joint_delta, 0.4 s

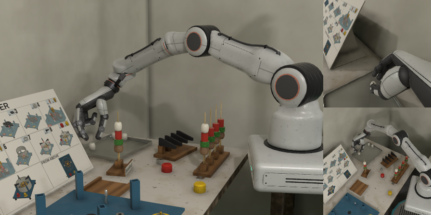R joints 36 66 47 -113 -75 136, 753 -293 63, -9 33 -94, 97 26 0, 24, tips 22 44 177, 34 89 178, 9 89 178, -14 57 94, -30 55 84. Torso joints 530. Base. Camera 278 1291 522, 13 -97 -21, -99 -13 0

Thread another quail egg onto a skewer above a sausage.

R500509505501516482501t500500500i500500500m500500500r500500500l500500500 B500500500
